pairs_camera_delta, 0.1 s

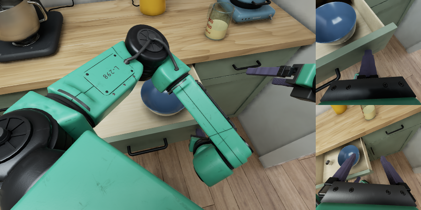R 286 -76 413, -15 -23 96, 94 26 21, 78. L 151 99 569, 14 -17 98, 98 17 -11, 0. Camera 1364, 0 -54 -84

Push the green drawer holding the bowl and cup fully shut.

R: position x=+0 y=+0 z=+0 | L: position x=-7 y=-28 z=+18 rotation rx=+0.0 ry=-1.3 rz=-1.9
